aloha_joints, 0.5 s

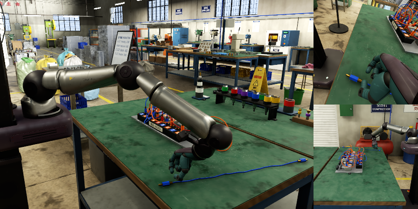R joints 45 82 -25 39 -141 -105 50, 389 -386 26, -39 11 -91, 26 96 0, 9, tips 18 30 107, 18 65 108, 6 43 74, -10 41 66, -21 39 60. Torso joints 722. Base. Camera -91 -1014 510, 53 80 -27, 84 -55 0
[0.782, 1.427, -0.441, 0.678, -2.464, -1.838, 0.872, 0.10, 0.018, 0.030, 0.107, 0.018, 0.065, 0.108, 0.006, 0.043, 0.074, -0.010, 0.041, 0.066, -0.021, 0.039, 0.060, 0.722, 0.000, 0.000, 0.000]

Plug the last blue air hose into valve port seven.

[0.788, 1.457, -0.450, 0.722, -2.454, -1.773, 0.839, 0.10, 0.018, 0.029, 0.107, 0.017, 0.065, 0.108, 0.006, 0.043, 0.074, -0.010, 0.041, 0.065, -0.021, 0.039, 0.060, 0.722, 0.000, 0.000, 0.000]
